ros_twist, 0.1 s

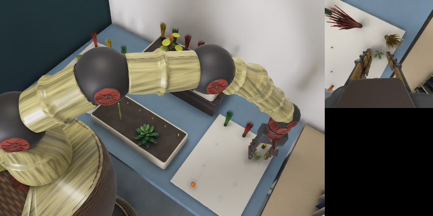R 593 -484 44, -1 0 -100, 41 -91 0, 49. Base. Camera -54 -436 1053, 48 32 -82, 58 -81 3

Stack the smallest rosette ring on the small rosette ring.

twist: {linear: {x: 0.000, y: 0.000, z: 0.000}, angular: {x: 0.00, y: 0.00, z: 0.00}}
gripper: {position: 0.029}
cmd_vel: {linear: {x: 0.000, y: 0.000}, angular: {z: 0.00}}
